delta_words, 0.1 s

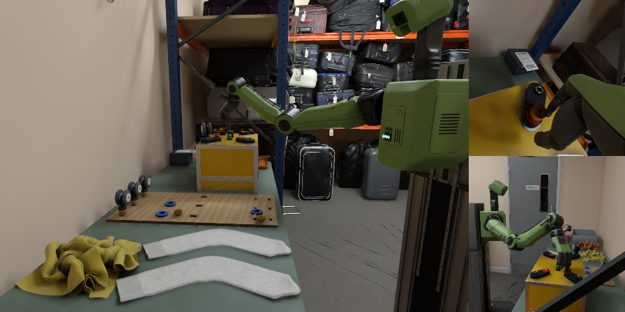R -39 153 1413, 3 100 1, -42 0 91, 17, tips 16 25 125, 15 70 125, 6 44 74, -10 40 66. Base. Camera 391, 0 20 98, 100 0 0

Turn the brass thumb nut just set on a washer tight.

R left 13 away 18 tipnear 1 ccw 2 tipleft 2 close 2t500500500i500496500m500500499r500500500 B500500500
